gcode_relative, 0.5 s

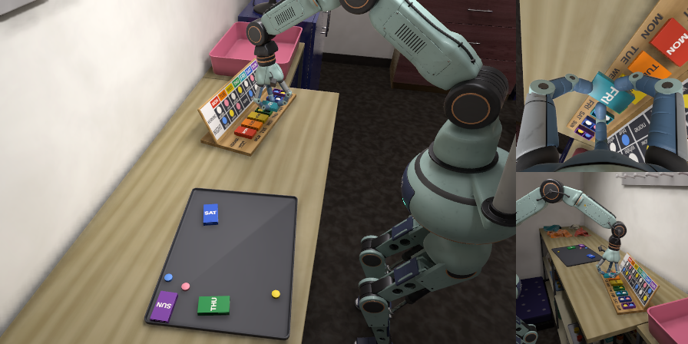R 503 -216 83, -19 7 -98, 97 -13 -20, 37, tips 0 -23 131, 25 13 133, -25 12 133. Base. Camera 305 907 741, 17 -75 -64, -98 -22 0

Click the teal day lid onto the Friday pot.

G91 G1 X18.7 Y-87.2 Z-22.4 A0.1 B0.3 C-1.4 S22.3
